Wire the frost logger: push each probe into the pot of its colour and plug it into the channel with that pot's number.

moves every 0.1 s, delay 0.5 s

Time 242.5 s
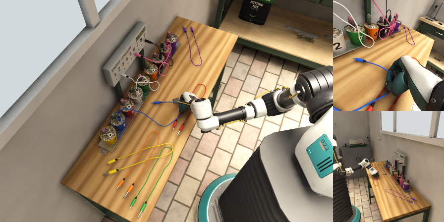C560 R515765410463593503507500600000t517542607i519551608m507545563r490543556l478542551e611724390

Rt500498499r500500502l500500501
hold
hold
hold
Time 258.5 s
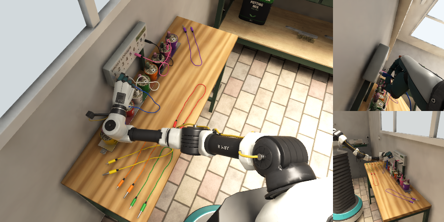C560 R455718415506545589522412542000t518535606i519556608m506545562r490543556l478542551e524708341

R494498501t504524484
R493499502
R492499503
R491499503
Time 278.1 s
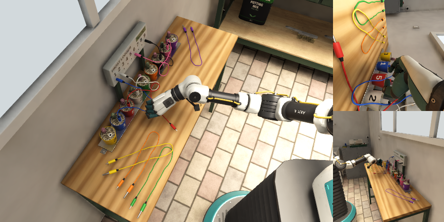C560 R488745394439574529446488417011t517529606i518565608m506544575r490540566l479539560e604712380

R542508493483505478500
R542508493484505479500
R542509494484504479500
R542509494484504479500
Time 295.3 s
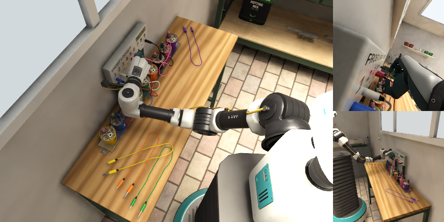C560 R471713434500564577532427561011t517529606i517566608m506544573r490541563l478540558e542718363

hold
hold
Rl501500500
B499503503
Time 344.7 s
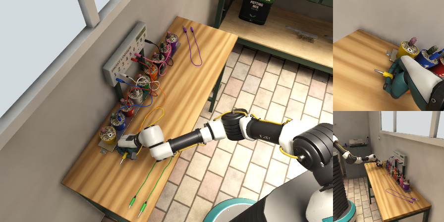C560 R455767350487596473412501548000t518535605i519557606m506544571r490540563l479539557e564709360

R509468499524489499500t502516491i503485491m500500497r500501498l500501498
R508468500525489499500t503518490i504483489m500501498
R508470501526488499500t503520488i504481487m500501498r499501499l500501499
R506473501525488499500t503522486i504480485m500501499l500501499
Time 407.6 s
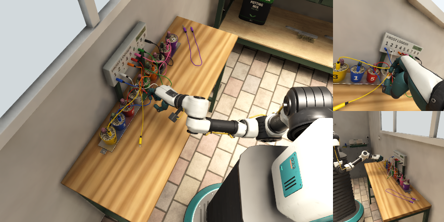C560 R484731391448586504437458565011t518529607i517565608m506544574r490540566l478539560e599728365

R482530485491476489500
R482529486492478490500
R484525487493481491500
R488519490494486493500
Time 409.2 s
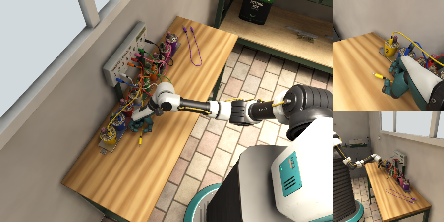C560 R471759373498590456400500503011t518529607i517565608m506544574r490540566l478539560e574722375

R501510498
R501508499
R500504499
hold
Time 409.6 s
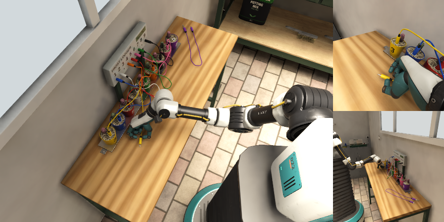C560 R470765368499590456400500502011t518529607i517565608m506544574r490540566l478539560e573724370

hold
Rt499505500i500495500
hold
hold
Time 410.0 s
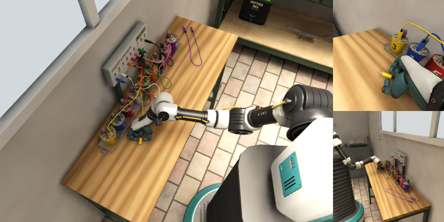C560 R470768368499590456400500502011t518528606i517565607m506544574r490540566l478539560e572724369

Ri500495500
hold
Rt499498501i500496501
Ri500500501
Rt500506497i501494496m500500498r500500498l501500499
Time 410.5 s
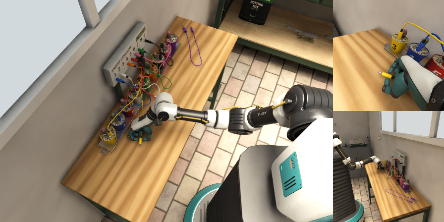C560 R470768368499590456400500502006t518532606i518561607m506544574r490540566l478539560e572724369

Rt502515492i503487491m500500497r500500497l501500497
Rt502520489i504483488m500500497r500500497
Rm500500497r500500497l501500497
Rt502519489i504482489m500500497r500500497
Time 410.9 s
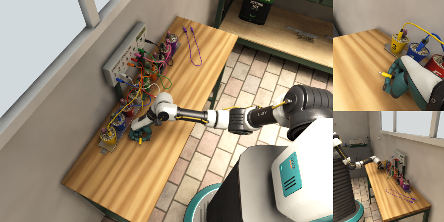C560 R470768367499590456400499502003t518533606i518557608m506544574r490540566l478539560e572724369

Rm500500497r500500497l500500498
Rm500500497r500500497l500500498
hold
R501496499m500500497r500501497l500501498
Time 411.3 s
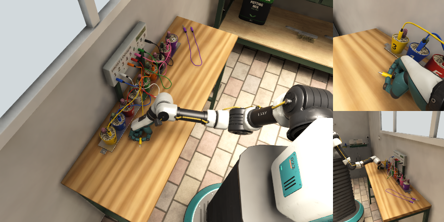C560 R470768367499590456400500502000t518535605i519556607m507544571r490540563l479539557e572724369

R501487499
R501478500501501500500t502517490i504483489m500500497r500501498l500501498
R502475502502503501500t501512493i503487492m500500497r500501498l500501498
R506476507504506503500t500508496i502491495
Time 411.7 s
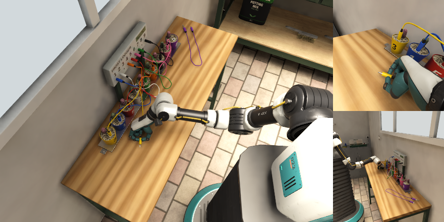C560 R470768368499590456400499502000t518536605i519556607m507544567r490540560l479540554e572724369

R511478513507511505500t500507496m500501498r499501499
R515480519509517506500r499501499l500501499
R518480523511521508500t501509495i502491494m500501500r500502499
R519480524513522509500t501511494i501489493
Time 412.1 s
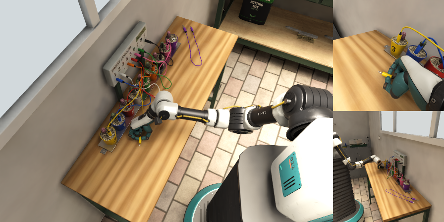C560 R470763368498590457400500503000t518536606i519556608m507544564r490541557l478541552e574724370

R520480524513522509500t501514492i501487491r500501500
R519481525513523509500t502516491i498486491
R518481525514523509500t505518489i497486490
R517482524514523509500t505519488i501483488
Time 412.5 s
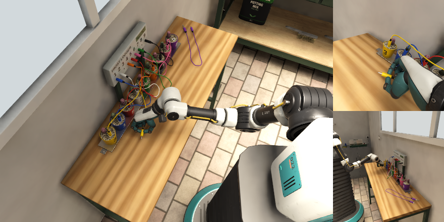C560 R474754375484594469403491522000t518535606i520556608m507545562r490542556l478542551e586726371

R518482525514523509500
R517482525514523509500
R516483525514523509500
R516484525513524509500
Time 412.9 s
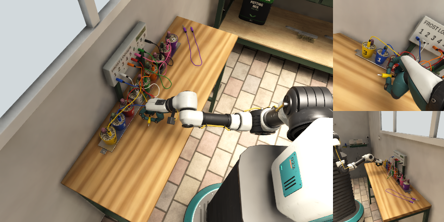C560 R482746387465594495417472548000t516535606i521555607m507545562r490543555l478542550e597728367

R516483525513524509500
R515482525514523509500
R515482526514523509500
R515482526514523509500
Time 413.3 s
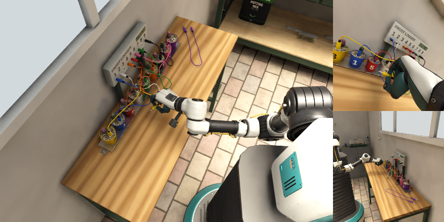C560 R489738399456586526441451564000t518536605i519556607m507545562r490543556l478542550e602729363

R515482526514523509500
R514483525513523509500
R514483526513523509500
R514482525513522509500t502517490i504484488
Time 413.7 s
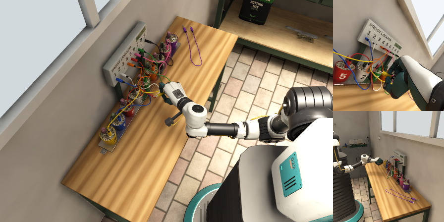C560 R496731411459573555472432568000t518536605i519556608m507545562r490543556l478542550e600729363

R512484523512520508500t502513494i503488492m500500499
R510486519510517506500t501509496i502491494r500501499
R508489515507514505500t501507496i502492495
R505493509504509503500m500500501
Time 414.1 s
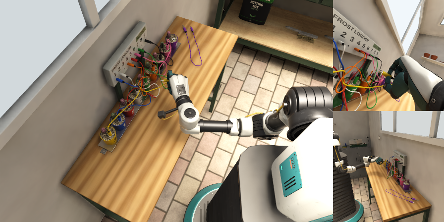C560 R504722425476552582508417555000t518536605i519556608m507545562r490543556l478542550e593728367

R503496503502504501500t501508496r500500501
hold
hold
hold
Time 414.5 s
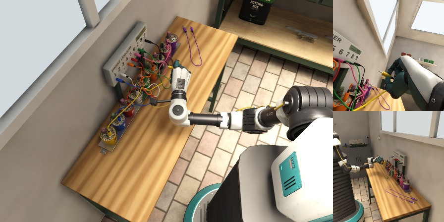C560 R509717434492539592527412540000t519535606i519556608m507545562r490544555l478542550e584725372

hold
hold
R499499499
hold
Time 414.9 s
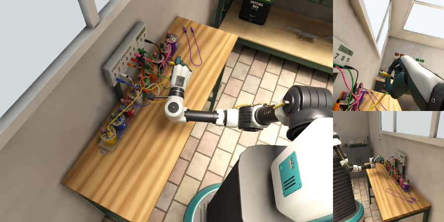C560 R510715436496536593531412536000t519535606i520556608m507545563r490544556l478542550e583725372

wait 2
B499499505
B496495518
B492490536
B489487551
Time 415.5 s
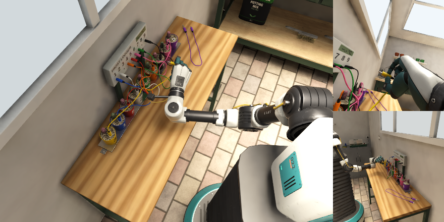C560 R509716436496536593530412536000t519535606i520556608m507545563r490544556l478542550e583725372

B488485559
R501498499 B488485558
B490487548
B493491534
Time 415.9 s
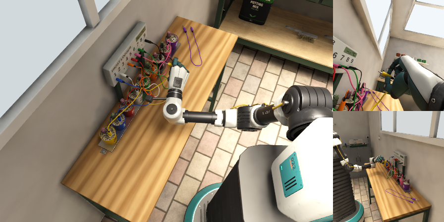C560 R503716432491536593528412537000t519535606i520556608m507545563r490544556l478542550e580725373

B497496516
hold
hold
hold
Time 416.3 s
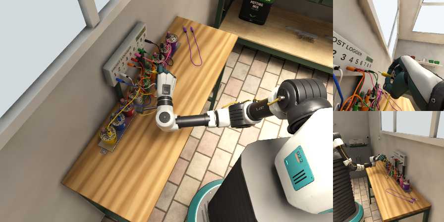C560 R487716422476537590522412542000t519535606i520556608m507545563r490544556l478542550e573725376

hold
hold
R499499501499503499500
R497500500499507497500
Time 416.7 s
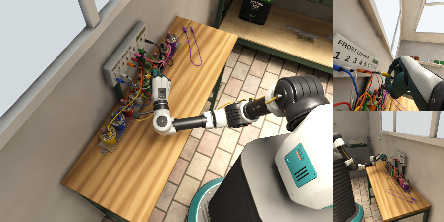C560 R484715419473536589521412542000t519535606i520556608m507545563r490544556l478542550e571725376

R493500500499511496500
R489501503498512495500
R478502509498511496500
R469503514498508497500
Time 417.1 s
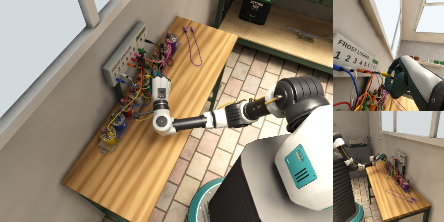C560 R484716420476537590521412542000t519535606i520556608m507545563r490544556l478542550e570725376

R467502515t502509496i501491494
R472501513t502511495i501489493
R478500510500500500500t502513493i502487491
R485499507t501517490i502484489
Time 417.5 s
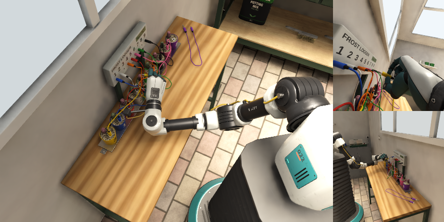C560 R480717422491540591522411541000t519535606i520556608m507545563r490544556l478542550e558722372

R492499504t501517491i501484490
Rt501513494i503488493r500500499
Rt501515492i503486491
Rt502517490i504483489
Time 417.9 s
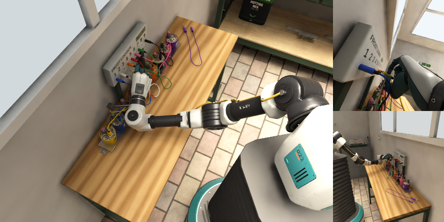C560 R467719428496541591522411541001t519535606i521556608m507545563r490544556l478542550e543714369

Rt502519489i504482488
Rt503521487i505480486r499500500
hold
hold
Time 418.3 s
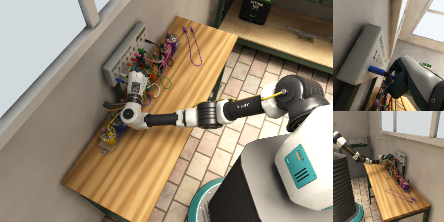C560 R465719429495541591522411541000t518535606i519556608m507545563r490544555l478542550e541712369

Rt503521487
hold
R500497499
R499496498
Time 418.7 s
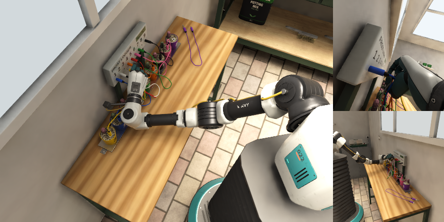C560 R465719429495541591522411541000t517536606i519556608m507545563r489544555l478542550e541712369

R498496497
R497496497
R498496497500501500500
R499496498
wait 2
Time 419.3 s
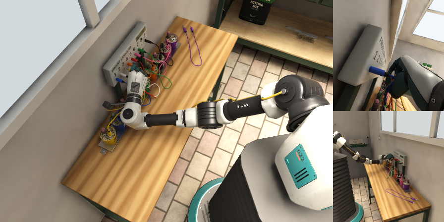C560 R464719429495541591522411541000t517536606i519556608m507545563r489544555l478542550e540712369

hold
R499496499
R498496499
R497496499500501501500
R497497500
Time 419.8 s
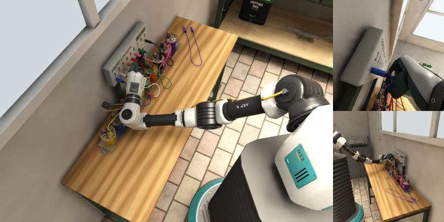C560 R464719429495541591521411541000t517536606i519556608m507545563r489544555l478542550e540712368

R497497500
R497496500
R497496499500499501500
R498496499501497503500
R499496498501495503500
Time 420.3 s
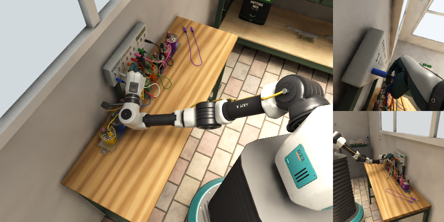C560 R463718429495540591522411540000t517536606i519556608m507545563r489544555l478542550e539711368

R498496497501495503500
R498496497501495503500
R498495496501494504500t504521486i505479484
R498495496501494504500
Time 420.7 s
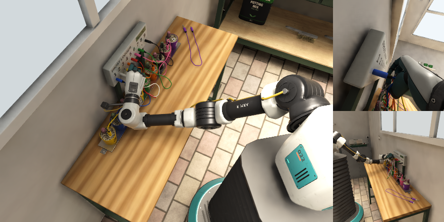C560 R462718429490539592522411540000t516536606i518556609m507545563r489544555l478542550e540712368

R497496496502495503500
R497496496501496502500
hold
hold
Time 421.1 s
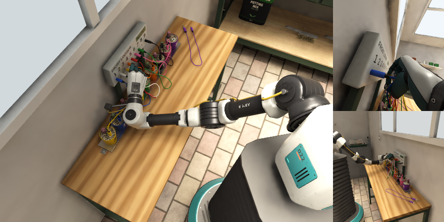C560 R462718428482537591522411541000t516536606i518556609m507545563r489544555l478542550e544714370

hold
hold
R500497497
hold
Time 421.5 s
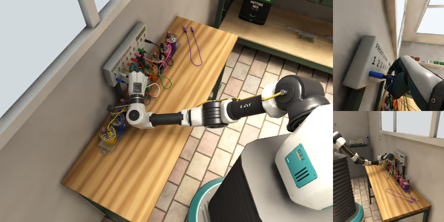C560 R461717428476535590522411541000t515536606i518556609m507545563r489544555l478542550e546716371

R499498497501500501500t506525483i506476480
R498498497501501502500i506475480
R497498497501502503500t506525482
R496498498i506475479
R495498499
R495498499
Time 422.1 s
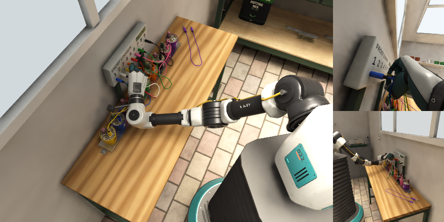C560 R461717428476535590522411540000t515536606i518556609m507545563r489544555l478542550e546715371

R495498499
R495498499
R494499500
R493499500
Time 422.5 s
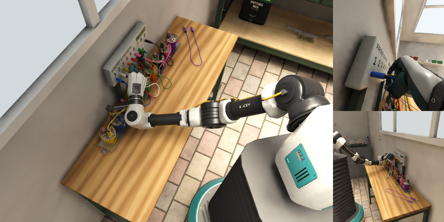C560 R460717428477533591526411539000t515536606i518556609m507545563r489544555l478542550e544714370

R491498501
R490499501
R490499502
R489499502
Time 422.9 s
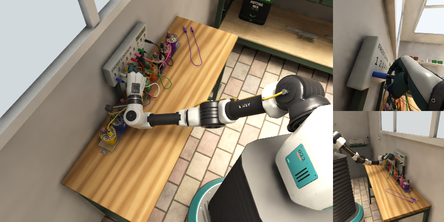C560 R459718428476533591525411539000t515536606i518556609m507545563r489544555l478542550e542713370

R489498502
hold
hold
R495499501500500500500t507523484i506475480r500499501l500499501
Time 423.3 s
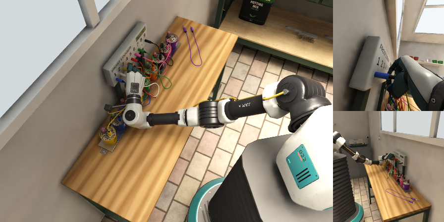C560 R458718429476533591526411538000t515537606i518557610m507545563r489544555l478542550e541712370

R500499501t506514492i504484488m500499504r500500503l501498502
R501499501t504499499i500500496m500500507r501497506l501498506
Rt503492502i499508498m500499510r501498508
R500498500t503490503i499508499r500498507l500499504
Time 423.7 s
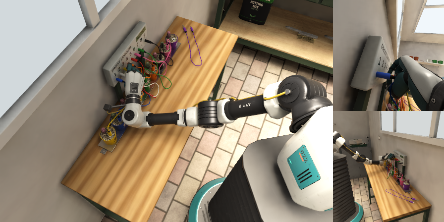C560 R458718429476533591526411538000t514537605i518557610m507545563r489544555l478542550e540711369

R501498500t502490503i499507500m499499504r500499506
R506498497t503494500i500502500m499500502r500500504l500500502
R510497494m499500502r500500504
R512496490i500499500m500500501l501500502
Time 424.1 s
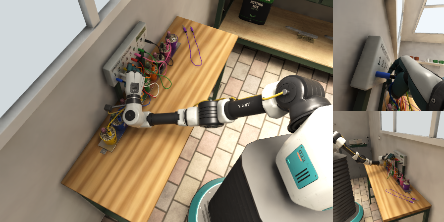C560 R458718429475532591525411538000t516537605i518559608m507544568r490541560l478540554e542713370

R513495487t500500499r499500500
R516494481r500500498
R520493476t499502500
R528495476498500501500t499503500
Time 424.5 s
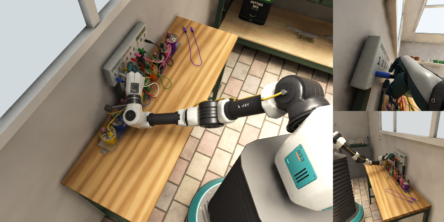C560 R460718428475533591525411539014t518526607i518566608m506543574r490540567l478540558e544714371

R535499480495500502500r500500499
R532508493488501504500
R524517506480502506500
R515519512478501506500
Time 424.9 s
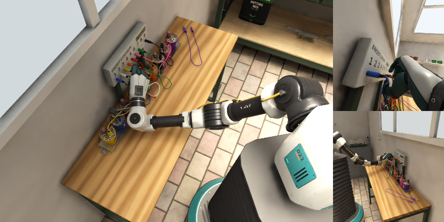C560 R465717423476533591526411539014t519526606i517566608m506543574r490540567l479539559e551719369

R510517512481501505500
R507513510485501505500
R505509507489501504500
R503504503494501502500
